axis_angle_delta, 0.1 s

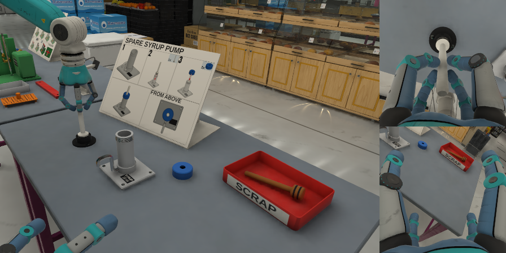R 390 -117 184, 53 80 -30, 72 -61 -34, 126, tips 0 -73 123, 72 0 123, 0 72 123, -72 0 123. L 243 486 116, -1 -1 -100, 96 28 -1, 20, tips 0 18 121, 15 0 120, 0 -16 120, -15 0 120. Base. Camera 472 -319 453, 11 89 -45, 99 -10 4

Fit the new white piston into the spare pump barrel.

right position: 0.0 0.0 0.0
left position: 0.0 0.0 -0.2; rotation: 0.83 -0.56 -0.03 0.1; gripper: 2.5; thumb: 0.0 0.4 0.2; index: 0.7 0.0 0.3; middle: 0.0 -0.6 0.3; ring: -0.6 0.0 0.3
base: 0.0 0.0 0.0
